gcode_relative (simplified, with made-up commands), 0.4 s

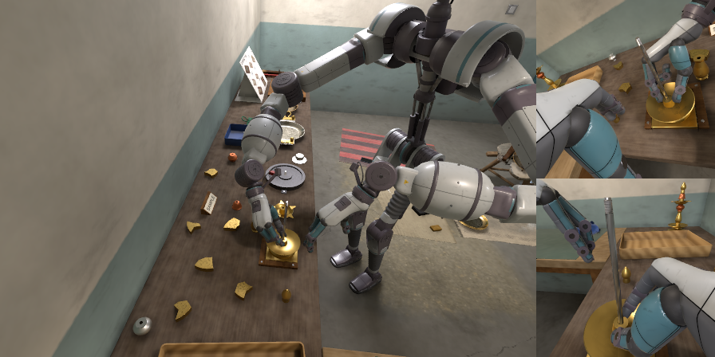R 708 189 61, -41 41 -81, 61 79 9, 10, tips 25 34 153, 25 74 155, 9 56 78. L 605 300 143, 0 0 -100, -100 0 0, 119, tips 22 14 152, 30 -130 154, 6 -130 154. Base. Camera 1062 763 839, -36 -70 -61, -90 43 4

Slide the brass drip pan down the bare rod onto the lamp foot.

T1 G91 G1 X0.3 Y0.3 Z-0.3 A0.0 B0.0 C0.0 S15.2
T1 M100 (thumb) -1.5 -19.4 4.2
T1 M100 (index) -1.2 18.7 5.3
